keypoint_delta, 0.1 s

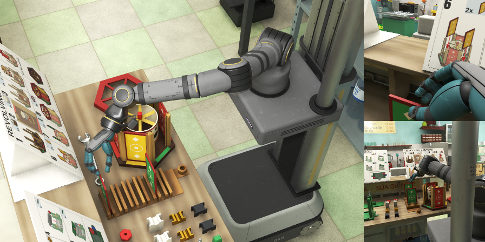R -205 1339 887, 17 76 -62, -93 -9 -36, 15, tips 13 25 104, 18 53 105, 4 53 105. Base. Camera 1507, 1 78 62, 100 -1 0

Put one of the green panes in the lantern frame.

R500501500503500500495499497t500500500m500501500 B500500500
